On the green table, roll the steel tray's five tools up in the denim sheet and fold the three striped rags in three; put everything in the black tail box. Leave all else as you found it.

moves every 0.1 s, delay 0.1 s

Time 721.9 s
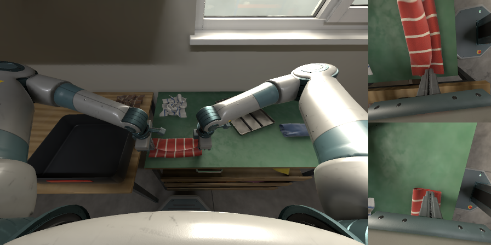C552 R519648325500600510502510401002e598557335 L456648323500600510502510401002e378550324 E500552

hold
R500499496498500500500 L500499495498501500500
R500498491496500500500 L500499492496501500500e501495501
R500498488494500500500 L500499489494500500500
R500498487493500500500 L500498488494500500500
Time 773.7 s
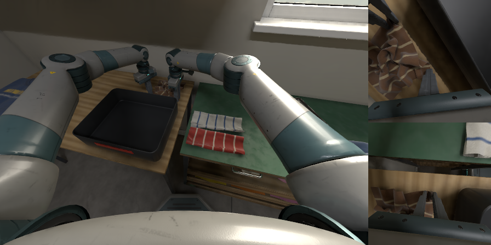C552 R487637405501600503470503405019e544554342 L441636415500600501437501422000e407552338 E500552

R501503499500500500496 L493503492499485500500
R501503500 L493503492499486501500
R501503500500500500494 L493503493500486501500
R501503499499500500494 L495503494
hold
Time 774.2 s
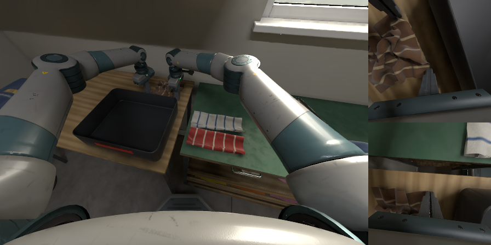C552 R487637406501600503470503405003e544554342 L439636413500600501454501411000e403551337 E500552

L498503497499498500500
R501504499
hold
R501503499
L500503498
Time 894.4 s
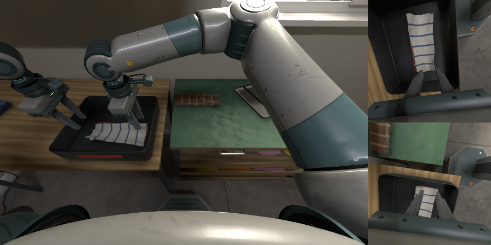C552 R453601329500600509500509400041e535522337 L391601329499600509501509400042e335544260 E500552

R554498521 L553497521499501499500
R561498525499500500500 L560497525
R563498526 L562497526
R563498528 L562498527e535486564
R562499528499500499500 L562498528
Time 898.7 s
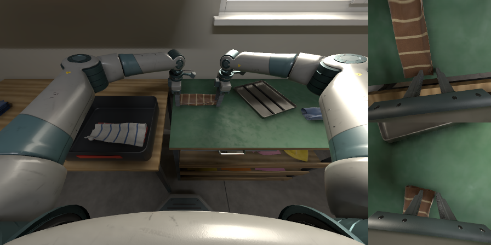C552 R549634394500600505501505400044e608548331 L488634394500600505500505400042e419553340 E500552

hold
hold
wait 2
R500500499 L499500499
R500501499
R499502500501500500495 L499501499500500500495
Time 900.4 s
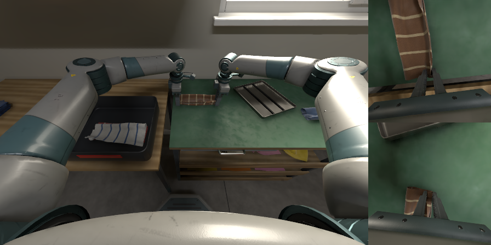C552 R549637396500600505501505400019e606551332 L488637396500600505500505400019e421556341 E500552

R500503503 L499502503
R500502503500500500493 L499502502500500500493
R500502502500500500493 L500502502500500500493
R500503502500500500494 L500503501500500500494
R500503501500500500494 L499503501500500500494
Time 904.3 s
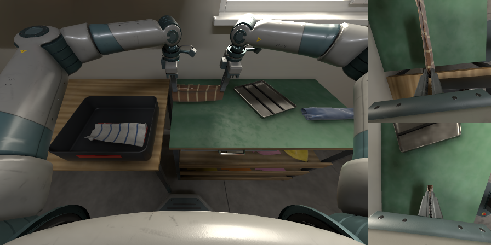C552 R547601385500599514500514401004e616532325 L486601385501599513500513401010e409535337 E500552

hold
hold
hold
R500499499
hold
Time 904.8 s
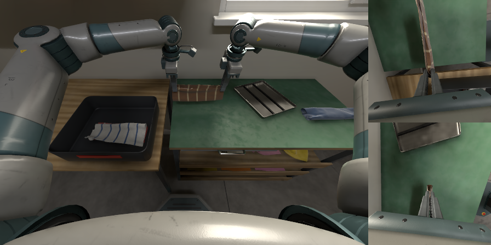C552 R547601385500599514501514401004e616532325 L486601385501599513500513401010e409535337 E500552

hold
hold
hold
hold
hold
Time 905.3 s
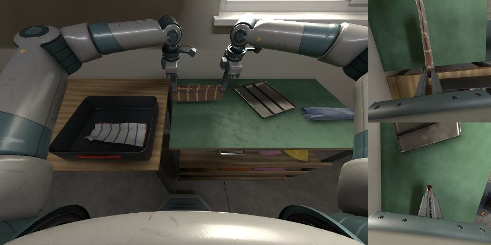C552 R547601385500599514501514401004e616532324 L486601385501599513500513401010e409535337 E500552

hold
hold
R499498497 L499498497501500500500
R499493489e501494498 L498493489
R497486479501500500500 L497486479
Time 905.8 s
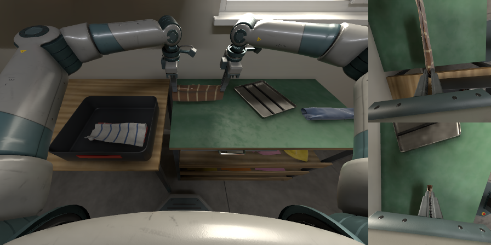C552 R547601384500599514501514401004e616531324 L486601384501599514500514401010e408535337 E500552

R494478467 L494478466501500501500e487483493
R490474458501500500500 L490473457501499501500
R485473453501500499500 L486474452501499501500
R481476452 L481477451
R473480452 L473481451
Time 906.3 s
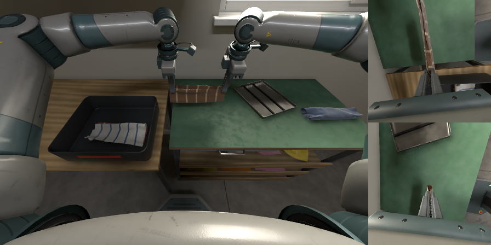C552 R544592370500599516501516401004e619525320 L482592370500599516501516401010e400527333 E500552

R465484453499500500500e483482506 L465484452
R457487458498500500500 L458487458498500500500
R452490467 L452490467
R449493479 L448493479e454501473
R447496489 L447496489e454503471
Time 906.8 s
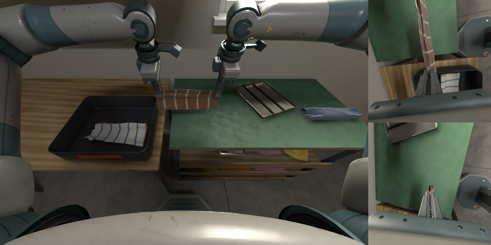C552 R529586354500599515501515401004e609518325 L468586354500599516501516401008e383525324 E500552

R445498495 L445497495
R443498498 L443498497
R441498499 L441498498
R439498499e442496518 L440498498
R439499499e440495515 L439498499
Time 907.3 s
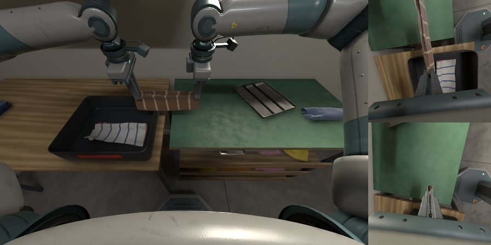C552 R509586352501599514501514401004e592515332 L447586352500599515501515401008e368527313 E500552

R439499499 L438498499
R440499499 L439498499500500501500
R439499499 L439499498
R437500499 L437500498e470510458
R434501499 L433501498
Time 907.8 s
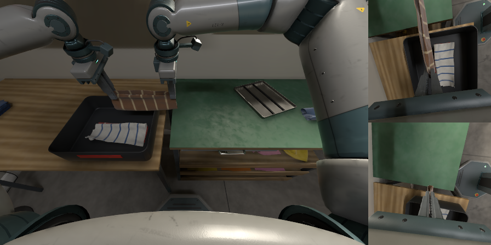C552 R481586352501599514500514401004e563514337 L420586352500599515501515401008e350534292 E500552

R431503498 L431502498
R431504498 L431503498
R437506498 L437505498
R447508499 L447508499
R463514500 L463514499
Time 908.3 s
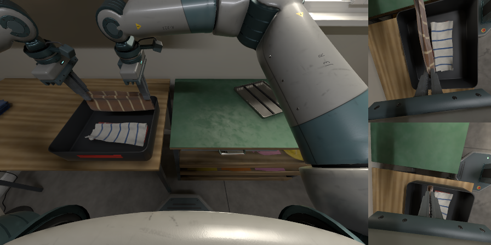C552 R456587352501599513501513401004e541516336 L395587351500599514501514401008e342538278 E500552

R478522500 L478521500
R490532501 L489531501
R496539502 L494538502e497509494
R498538502 L497537502
R499532501 L499531501
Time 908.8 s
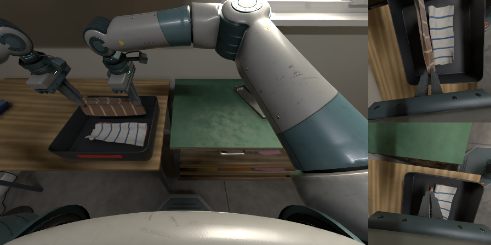C552 R446599353501599514500514401004e530525336 L384599352500599514501514401008e339543271 E500552

R500520500 L500520500
hold
hold
hold
hold
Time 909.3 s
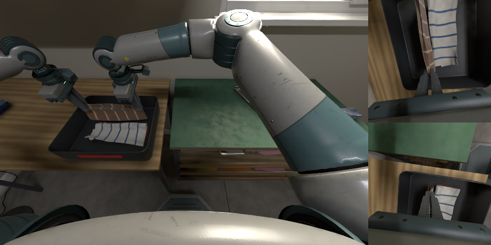C552 R445606353500599514501514401004e530528337 L384605352500599515501515401008e338544271 E500552

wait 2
R502499499 L502498499
R503499499
hold
L502498499
R502499499
hold
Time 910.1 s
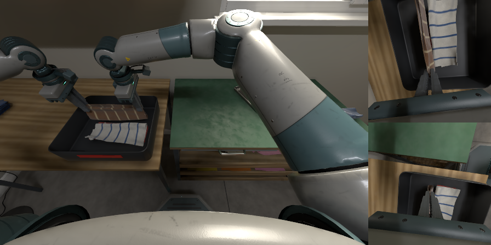C552 R446606353500599514501514401004e530528337 L384605352500599515501515401008e338544271 E500552

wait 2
R501503497 L501504497
R501507494501500500500e498502500 L501509495501500500500
R501512489502500500500e497503500 L500514490
R500513484503500500500e497500499 L500514486502500500500
R501512480504500500500e496501499 L500512481504500500500
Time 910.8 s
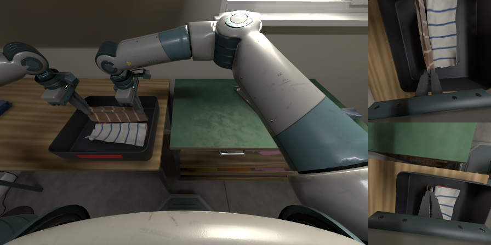C552 R446609351500599515501515401004e530528337 L384609351500599515501515401008e338545270 E500552

R501510477504500500500e496498498 L501510477505500500500
R501509475504500501500e494498498 L501509475505500500500
R501509475505500500500e494500498 L501509475505500500500
R501510476506500500500e490500497 L501510476505500500500
R501512477506500500500 L501512477506500500500
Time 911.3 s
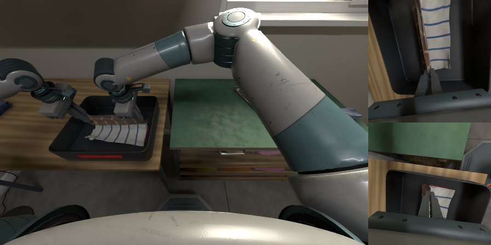C552 R446614342500598522500522402004e529527337 L384614342500598522501522402008e335547260 E500552

R501514478506500500500 L501514478506500500500
R501516479505500500500 L501516479506500500500
R501518482505500500500 L501517481505500500500
R501519484505500500500 L501518484505500500500
R501518486504500500500 L501518486504500500500
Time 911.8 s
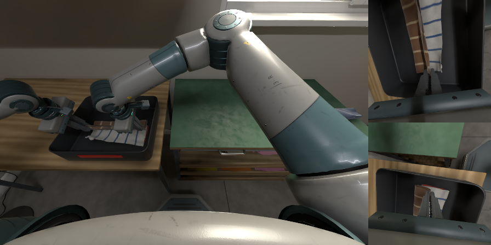C552 R446620334500596529500529404004e524528336 L384620334499596529501529404009e333550248 E500552

R501517488504500500500 L501517488504500500500
R501514490 L501513490
R501511492502500500500 L501510493503500500500
hold
hold
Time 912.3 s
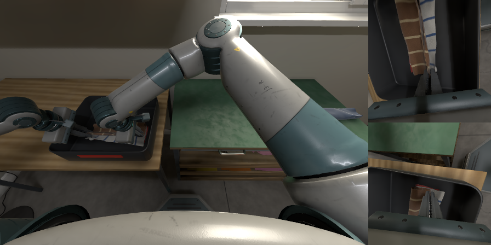C552 R446627330500594534500534406004e520531335 L384627330500594534501534406009e332551241 E500552

hold
L501499499
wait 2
R502500499501500500500 L501499499
L501500498
R502501498 L501500498500501500500
L501501498
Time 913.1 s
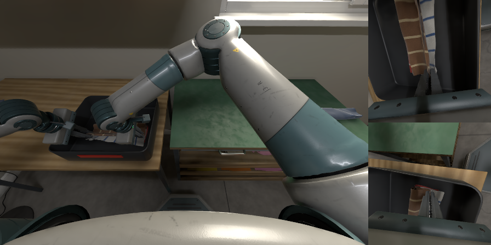C552 R446627330500594534500534406004e520531334 L384627330500594534501534406009e332551241 E500552

R501500498
hold
hold
hold
R501499497500500500507 L500497497499499500510
R501498496499500500518 L500497496499499500514
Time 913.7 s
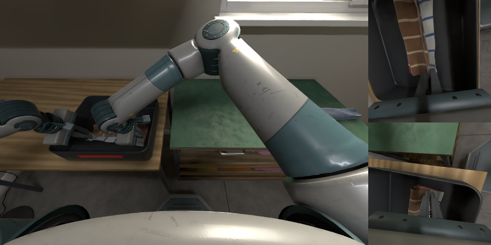C552 R446628330500594534500534406004e520532334 L384628329500594534500534406009e332551241 E500552

R501497494 L500496495
R500497495 L501496495499500500500
R500497496499500500500 L501497496499500500500
L501498497
hold
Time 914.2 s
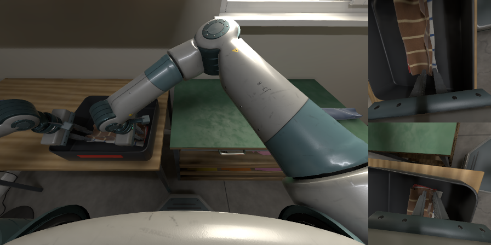C552 R446627328500594533501533406022e519531334 L384627328500594533501533406023e332551240 E500552

hold
hold
R501499497500500501504 L501498497499500500503
R502497489497500501500 L501497490497500500500
R502494480493500501506 L502493481493500500506
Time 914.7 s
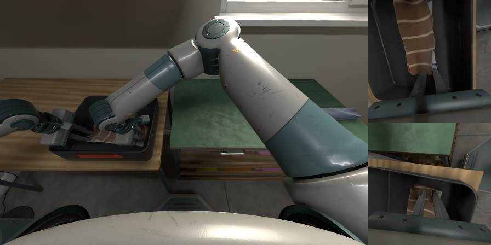C552 R446627328500595533500533405026e520531334 L384627328500595532501532405025e332551240 E500552

R502484476487500500500 L502483476488500500500
R501472476484500500505 L501472476484500500505
R501462484484500500500 L501461484485500500500
R502456494487500500500 L502456494487500500500
R505455504491500500500 L506455504491501501500
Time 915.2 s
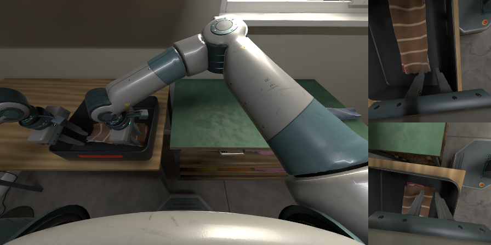C552 R446618320500599515500515401037e525529336 L384618320500599516501516401036e333550243 E500552

R509457512495500500503 L510457512494500501503
R514464518 L514463518
R516470521 L516469521498500500500
R516478520499500500500 L516477520
R513484516 L514483517e506492526
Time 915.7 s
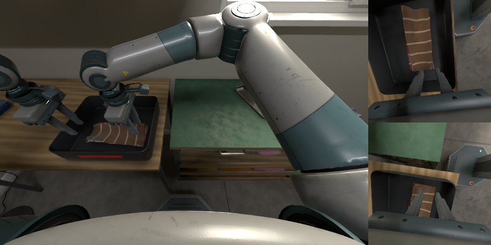C552 R450604325500600509500509400040e532524337 L388604325500600509501509400039e334547254 E500552

R509490510 L509490511e504494517
Le503494509
hold
hold
hold
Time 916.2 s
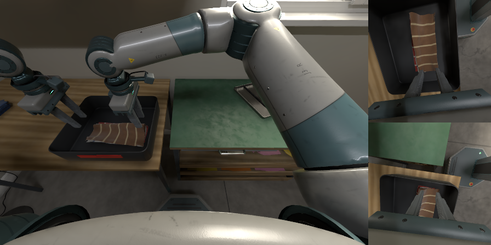C552 R453600330500600508501508400040e536522337 L391600329500600508501508400039e335544261 E500552

hold
B500498500
B500493500
R502499499 B500486500
B500479500
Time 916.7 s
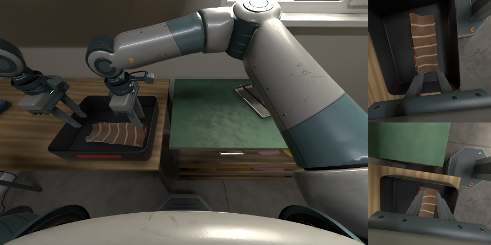C552 R453600330500600508500508400040e538522338 L391600330500600508501508400039e336544261 E500552

B500471500
B500464500
B500458499
B500453499
B500447500
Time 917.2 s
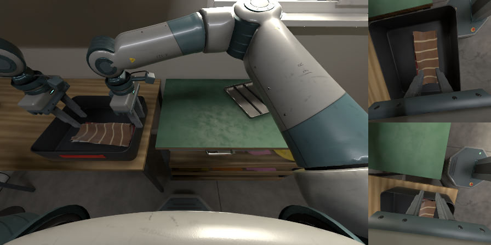C552 R453600330500600508500508400040e537522338 L391600330500600508501508400039e336544261 E500552

B500442500
B500438499
B500435499
B500432499
B500430499
